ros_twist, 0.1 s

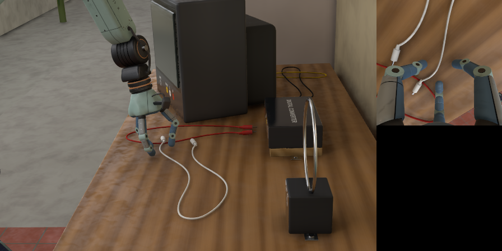R 428 177 17, 21 -12 -97, -94 -29 -16, 54, tips 0 -36 146, 32 19 146, -27 16 142. Base. Camera 650 -1134 569, -10 93 -35, 99 8 -6

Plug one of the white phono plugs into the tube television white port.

twist: {linear: {x: -0.001, y: -0.001, z: 0.100}, angular: {x: 0.00, y: 0.00, z: 0.00}}
gripper: {position: 0.068}
thumb: {thumb_x: 0.000, thumb_y: 0.000, thumb_z: 0.000}
index: {index_x: 0.000, index_y: 0.000, index_z: 0.000}
middle: {middle_x: -0.014, middle_y: 0.005, middle_z: 0.002}
cmd_vel: {linear: {x: 0.000, y: 0.000}, angular: {z: 0.00}}
